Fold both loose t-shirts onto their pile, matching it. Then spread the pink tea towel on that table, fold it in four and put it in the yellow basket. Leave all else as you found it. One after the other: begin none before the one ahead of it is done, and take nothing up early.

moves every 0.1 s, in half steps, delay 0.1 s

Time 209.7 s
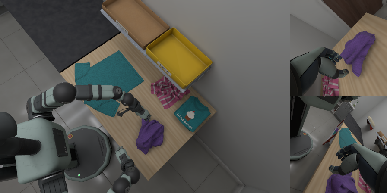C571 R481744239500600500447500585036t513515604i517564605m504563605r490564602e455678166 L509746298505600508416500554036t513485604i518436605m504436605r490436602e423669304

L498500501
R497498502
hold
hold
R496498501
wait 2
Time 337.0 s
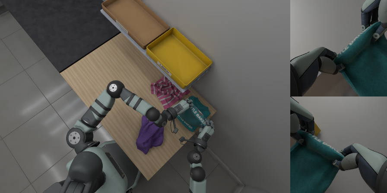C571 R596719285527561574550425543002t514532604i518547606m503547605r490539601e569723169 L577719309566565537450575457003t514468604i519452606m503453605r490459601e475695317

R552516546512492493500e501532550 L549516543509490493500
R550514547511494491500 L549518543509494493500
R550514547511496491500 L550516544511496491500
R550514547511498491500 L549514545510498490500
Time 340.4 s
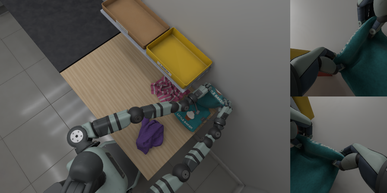C571 R631730316531537587531409528002t514533604i518548606m502546605r490539601e555729223 L611730340573542554469591472003t514468604i518452606m503453605r490459601e498721290

R494516489502502499500t503529485e498506504 L489514496
R494496482499504498500e528530452 L484510490500502500500
R478498479497502502500e542542421 L477500480498502501500
R468506479497500505500i498479490 L471492480497502502500
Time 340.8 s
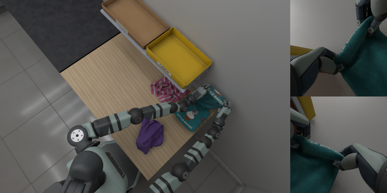C571 R630732314532538587531409528002t514533604i518548606m502546605r490539601e559734214 L609733338573541554469591472003t514468604i518452606m503453605r490459601e496718295

R464504477497502505500 L469496476495504504500
R458498470494504505500 L462496471491504505500
R454502465491504505500 L457500465489504506500
R454504465491502505500 L457502462492506506500
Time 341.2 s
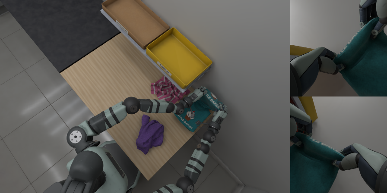C571 R621734307533544583536413532002t514533604i519547606m502546605r490539601e564738198 L601734331573548549465588467003t514468604i518452606m503453605r490459601e490706304

R457508468492502506500 L460508466492506506500
R461514470491504507500 L462514469489506506500
R462516471489504506500 L464516470489506506500
R464516470489504506500e500508462 L465516472491504507500
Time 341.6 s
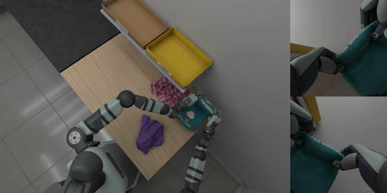C571 R614737301533551579541416537002t514532604i519547606m502546605r490539601e566739187 L594737325573554543460584463003t514468604i518452606m503453605r490459601e485701310

R464518470491504505500 L465518472491504507500
R465522472491504505500 L465522472491504505500
R466526473491504505500 L466526473491504505500
R469528474492504506500 L467528475491504505500
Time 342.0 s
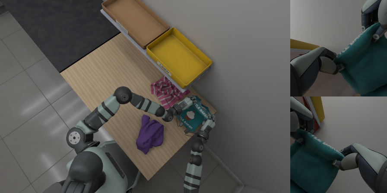C571 R607742295534558574545421541002t514532604i519547606m502546605r490539601e566741179 L587742318571560537455579459003t514468604i518452606m503453605r490459601e481700314

R470530475492502506500 L469530476492504506500m501510495
R471530477491502505500 L471532477492504506500
R473532478491502505500e494514482 L473534478492502503500
R474538480492502503500 L473536478492502503500
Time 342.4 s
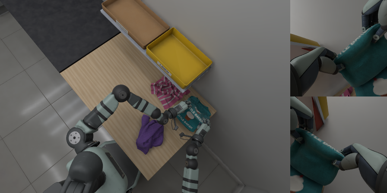C571 R601749290533564570549425545002t514532604i519547606m502546605r490539601e565743173 L581749313570564531451575455003t514468604i518452606m503453605r490459601e479701316

R475538481494502505500 L475538481492502506500
R478538482494502505500 L479540483492502506500
R479540483492502506500 L480540485494502505500
R482542487492502506500 L480542485494502505500
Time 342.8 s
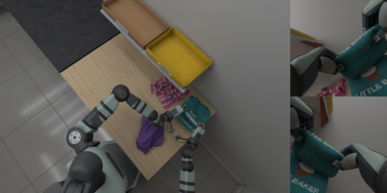C571 R597759286531568566553430548002t514532604i519547606m502546605r490539601e564745170 L577759309567569527447570452003t514468604i518453606m503453605r490459601e479705317

R483540488494500505500 L483540488492502506500
R487540490495500507500 L485540491492502506500
R491532492495500507500 L489532493494502505500
R493524495495500504500e494512499 L492524493
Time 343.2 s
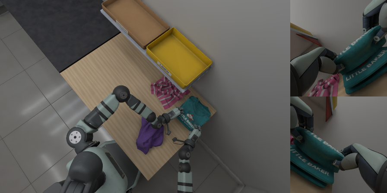C571 R594768283528573563556435551002t514532604i519547606m502546605r490539601e563746168 L574768307565573522444565449003t514469604i518453606m503453605r490459601e479708317

R495516497 L495514497498500501500
L496506498498500501500
hold
hold
hold
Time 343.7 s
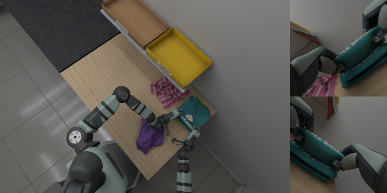C571 R594769283528573562557435551002t514532604i519547606m502546605r490539601e562748168 L573769306564574521443564449003t514469604i518453606m503453605r490459601e479709317

L498498501
R500500503 L501498502
L501500502
hold
hold
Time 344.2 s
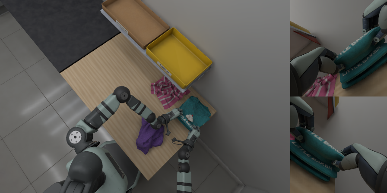C571 R594770283528573562557435551002t514532604i519547606m502546605r490539601e562748169 L574770307564574521443564449003t514469604i518453606m503453605r490459601e480709317

L498498501
hold
R498506501503500498500 L498506501502500496500
R498512504505500493500 L498514504505500491500
R498512507505500493500 L499512506507500492500
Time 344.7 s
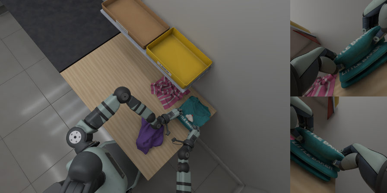C571 R594770284529571564555433550002t514532604i519547606m502546605r490539601e562749169 L574771307567571522445567450003t514469604i518453606m503453605r490459601e481708315

R501512507505500493500 L500508510505498493500
R503508510 L503506513
R504506515 L504504515502500499500
R506506518500500500500 L504504518
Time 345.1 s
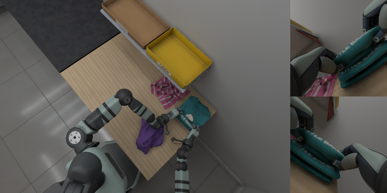C571 R595771286531569566553430548002t514533604i519547606m502546605r490538601e561751171 L575771310569568525448570452003t514469604i518453606m503453605r490459601e483708313

R505506519502500499500 L506504521502500499500
R504506515
L501504507
hold
